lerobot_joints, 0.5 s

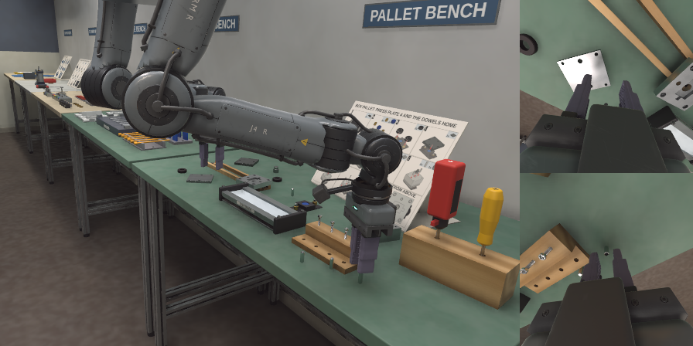R joints -26 -12 20 111 8 -82 -7, 240 -333 45, 0 0 -100, -40 -92 0, 22. L joints -19 -7 18 106 3 -87 6, 298 339 57, 0 0 -100, 48 -88 0, 46. Torso joints 624. Base. Camera -308 -756 408, 56 77 -29, 81 -58 4
{"right_j1.pos": -26.3, "right_j2.pos": -11.7, "right_j3.pos": 19.9, "right_j4.pos": 110.7, "right_j5.pos": 7.8, "right_j6.pos": -82.1, "right_j7.pos": -7.0, "right_grip.pos": 24, "left_j1.pos": -18.5, "left_j2.pos": -6.6, "left_j3.pos": 18.1, "left_j4.pos": 106.4, "left_j5.pos": 3.4, "left_j6.pos": -86.7, "left_j7.pos": 6.0, "left_grip.pos": 48, "t1.pos": 624.1, "forward.pos": 0.0, "left.pos": 0.0, "turn_left.pos": 0.0}

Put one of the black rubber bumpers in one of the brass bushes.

{"right_j1.pos": -26.3, "right_j2.pos": -11.6, "right_j3.pos": 19.9, "right_j4.pos": 110.6, "right_j5.pos": 7.9, "right_j6.pos": -82.1, "right_j7.pos": -7.0, "right_grip.pos": 24, "left_j1.pos": -11.2, "left_j2.pos": -9.7, "left_j3.pos": 40.5, "left_j4.pos": 101.1, "left_j5.pos": 2.7, "left_j6.pos": -86.4, "left_j7.pos": -0.8, "left_grip.pos": 48, "t1.pos": 624.1, "forward.pos": -0.1, "left.pos": 0.0, "turn_left.pos": 0.0}
